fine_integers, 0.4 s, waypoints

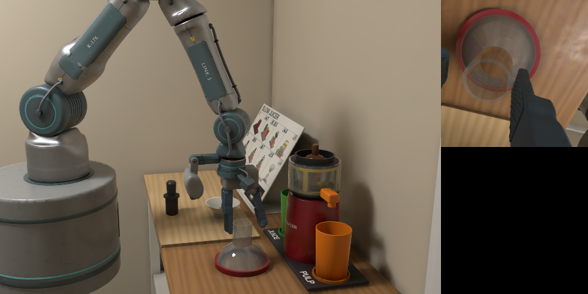R 357 -314 100, 0 1 -100, -95 31 0, 66. Camera -261 -1336 610, 48 84 -25, 87 -50 0
35691,-31351,10005,-18450,25400,117,6645

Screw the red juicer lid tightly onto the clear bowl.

36094,-31472,8750,-18449,25393,74,6645
